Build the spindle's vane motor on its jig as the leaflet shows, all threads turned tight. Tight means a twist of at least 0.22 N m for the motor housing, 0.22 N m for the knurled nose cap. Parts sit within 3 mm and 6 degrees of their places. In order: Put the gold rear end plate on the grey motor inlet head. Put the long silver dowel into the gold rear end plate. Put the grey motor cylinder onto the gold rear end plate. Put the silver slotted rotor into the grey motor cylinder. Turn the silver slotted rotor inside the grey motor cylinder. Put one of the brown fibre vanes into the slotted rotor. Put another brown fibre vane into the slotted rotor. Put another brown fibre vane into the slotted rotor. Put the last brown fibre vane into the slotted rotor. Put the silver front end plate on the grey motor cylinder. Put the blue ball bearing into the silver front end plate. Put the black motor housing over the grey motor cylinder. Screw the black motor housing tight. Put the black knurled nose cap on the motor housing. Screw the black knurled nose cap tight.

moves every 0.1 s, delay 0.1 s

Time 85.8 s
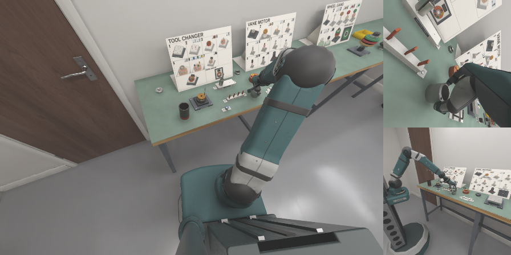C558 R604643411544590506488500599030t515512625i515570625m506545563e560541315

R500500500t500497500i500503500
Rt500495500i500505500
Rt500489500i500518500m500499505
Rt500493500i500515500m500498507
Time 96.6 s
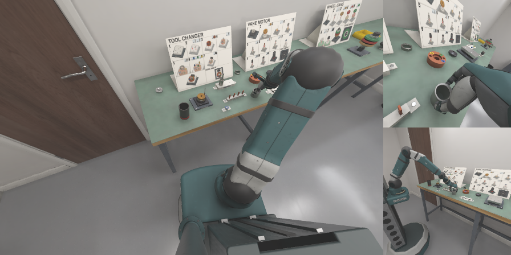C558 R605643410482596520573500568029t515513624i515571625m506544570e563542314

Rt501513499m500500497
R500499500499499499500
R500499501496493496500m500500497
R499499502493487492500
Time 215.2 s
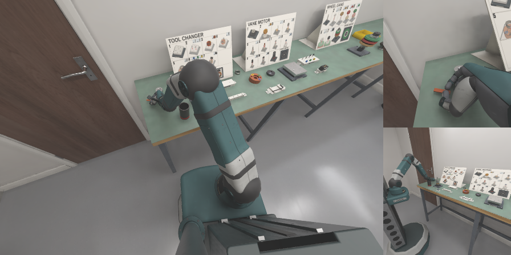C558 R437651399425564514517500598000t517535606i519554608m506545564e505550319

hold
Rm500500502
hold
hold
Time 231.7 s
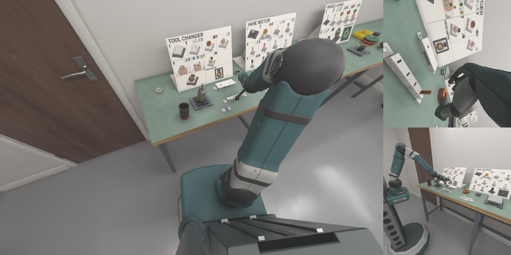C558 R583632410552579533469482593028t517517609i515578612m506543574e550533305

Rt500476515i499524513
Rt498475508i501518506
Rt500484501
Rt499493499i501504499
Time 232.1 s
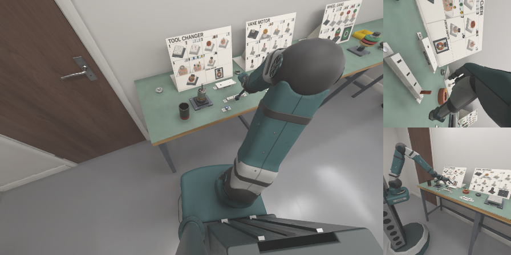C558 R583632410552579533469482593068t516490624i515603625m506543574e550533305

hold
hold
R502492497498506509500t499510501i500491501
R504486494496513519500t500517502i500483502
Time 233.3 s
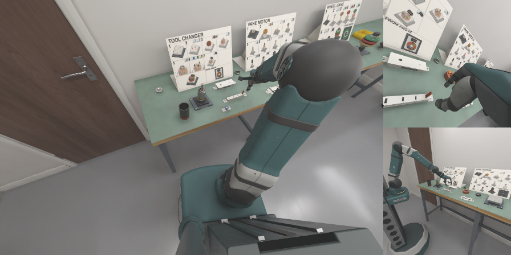C558 R585628405503599516537484592021t515520625i515569626m506543574e551532300

R504501493509522519500t500501500i500498500
R504502493510522519500t500504499i500493499m500500499
R504502493511521518500t500505500i500498500m500500501
R504502492513520517500t500505499i500497499m499500500
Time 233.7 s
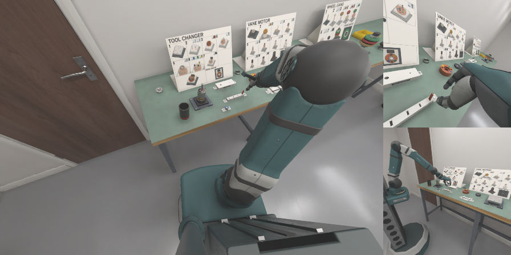C558 R585628402482593533570488570010t515528624i515562625m506543574e551531297

R503503491515520517500t500503500i500502500m500500501
R503505490517519517500i500501500
R503507489518518516500
R503508489520516515500
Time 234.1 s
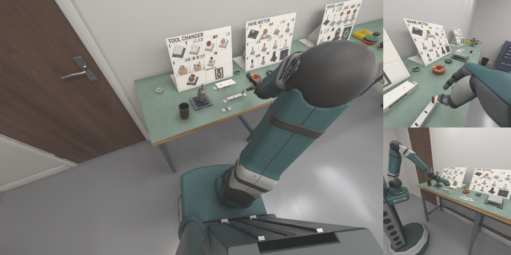C558 R586629399474576560589494546007t515531624i516563625m506543574e551530296

R502513488522515515500
R502518489521512513500
R500518497514507508500
R498515506506502504500
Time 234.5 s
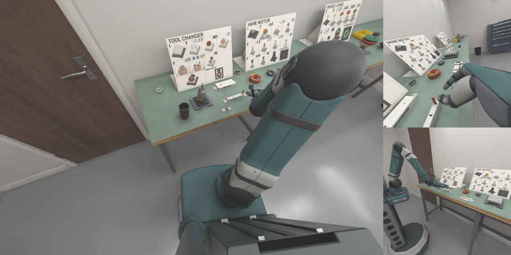C558 R587634397475552582596500529007t515531624i516563625m506543575e555534303

R497509507502500501500
hold
hold
hold
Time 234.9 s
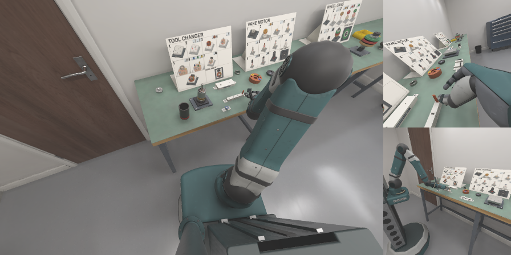C558 R586636398474550583595500530007t515531624i516563625m506543575e556535307

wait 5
R498504508500499500500
R496508515500498500500
R494512519500497500500
R494511519500497500500
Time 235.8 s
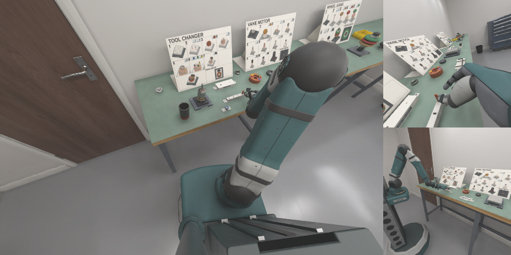C558 R585638401473550582595500531007t515531624i516563625m506543575e556537310

R495509515
R496506510
R498503504500499500500
hold
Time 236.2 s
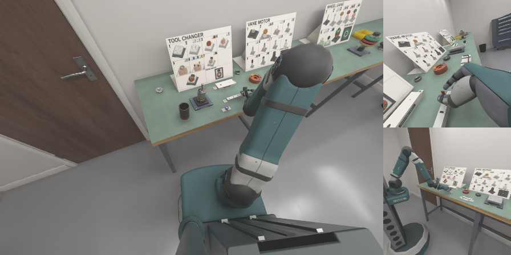C558 R583642408470550582594500534007t515531624i516563625m506543575e557541315

hold
Rt500505500i500496500
hold
Ri500496500
Rt500504500i501496500
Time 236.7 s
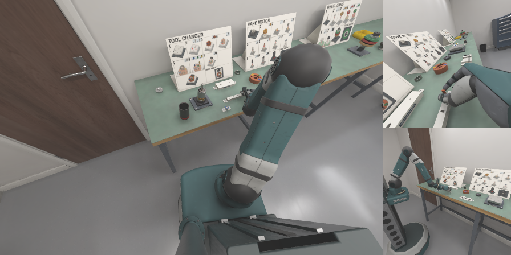C558 R583642408470550581594500534002t516535624i516559625m506543575e557541316

Rt500504500i501496500
Rt499504500i500496500
Rt499504500i500496500
Rt499505500i500496500
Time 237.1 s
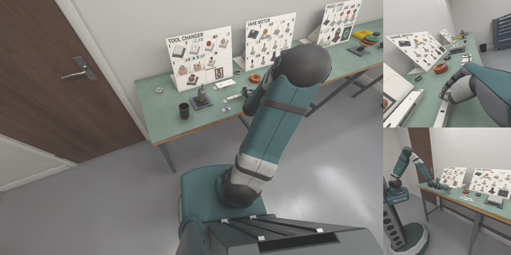C558 R583642408470550581594500534000t515538624i516555625m506543575e557541316

Rt500502499i500498499
Rt501506497i501494497m500500498
Rt501509496i501491496m500500497
Ri501492497m500500497
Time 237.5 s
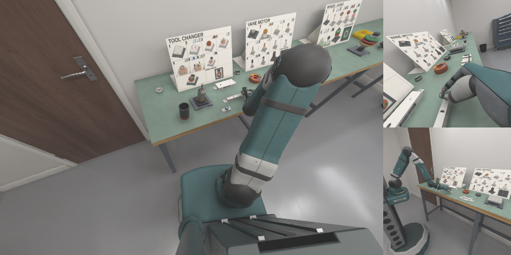C558 R583642408470550581594500534000t515540624i516554625m506543573e557541315

Rm500500497
Rm500500497
Rm500500497
R500498500
R500489500m500500497
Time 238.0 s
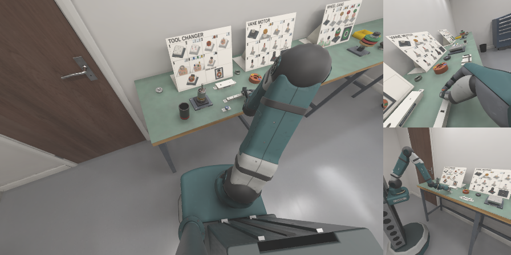C558 R583642408470550581594500534000t515540624i516554625m507544568e557541315

R499478500
R493464499500499500500m500500497
R485454498500497500500
R475452496500495500500m500500497
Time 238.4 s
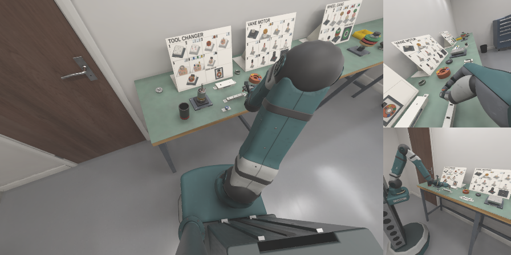C558 R580628408469550581593500536000t515540624i516554625m507544565e552534304

R466457495500494500500
R460463494500492500500
R455467494500491500500m500501499
R451471494500490500500
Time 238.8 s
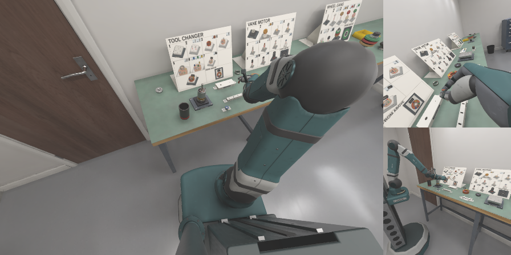C558 R565612405461550577589500545000t515540624i516554625m507544563e545528288

R449475493500490500500
R448479493500489500500
R446481493500488500500
R445485493499488500500
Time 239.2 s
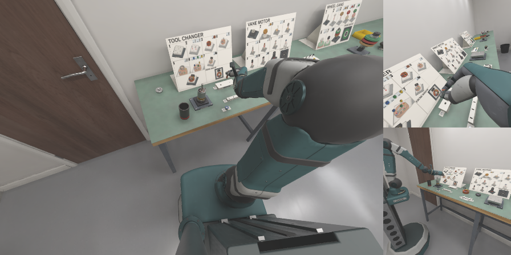C558 R544603402450550571581499558000t515540624i516554625m507545563e541526277

R444488493499488501500
R442493493500487501500
R444500493500487500500
R456513495500490500500
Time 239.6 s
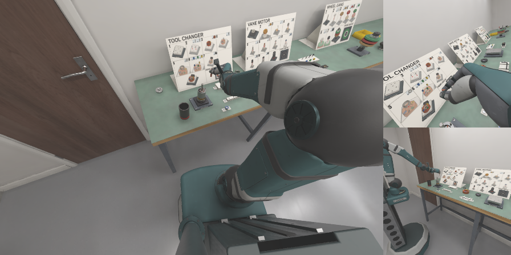C558 R524599399440550562572500569000t515540624i516554625m507545563e540525273

R470526497500493501500
R483532498
R492531499
R498526499
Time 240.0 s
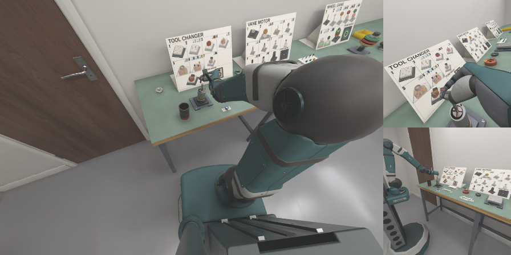C558 R513611397435550557566500575000t515540624i516554625m507545563e538526282

R499520500
R500512500
hold
hold
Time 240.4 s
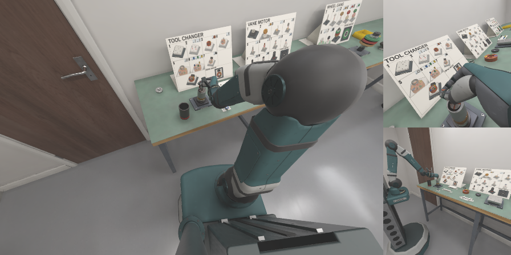C558 R513616397435550557566500575000t515540624i516554625m507545563e537527287

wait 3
Rt502507498
hold
hold
R500500499497499497500
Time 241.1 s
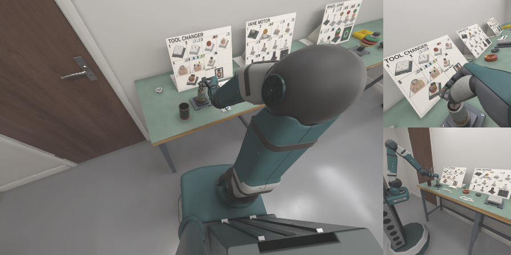C558 R513616397435550557566500575000t515540624i516553625m507545563e537527287

R500501498494498495500
R500501498495498496500
R500501499498499498500
R500501500
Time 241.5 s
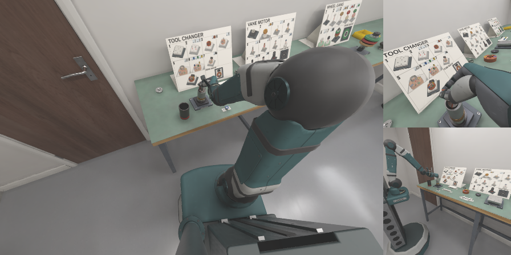C558 R513617397436556553565502576000t515540624i516553625m507545563e538527285

R501502500
R501504500
R500504500
hold
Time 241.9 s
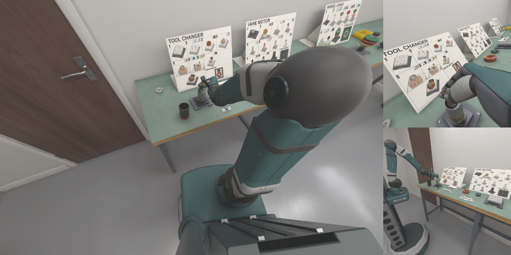C558 R513618397436556553565501576000t515540624i516553625m507545563e538527286

hold
hold
hold
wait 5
R501503500
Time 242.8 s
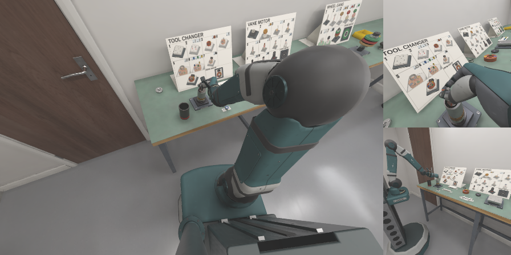C558 R513618397436556553564501576000t515540624i516553625m507545563e538527286

R501505500
R501507500500500501500
R501507499501501501500
R501508499501501501500
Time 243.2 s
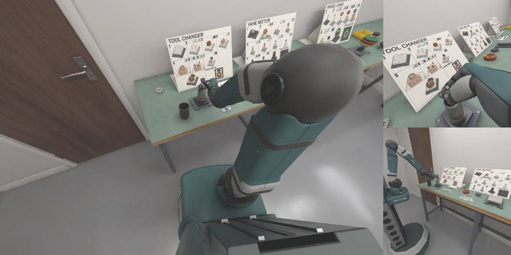C558 R514621396436556553565501576000t515540624i516553625m507545563e537527288

R501508499501501501500
hold
hold
hold
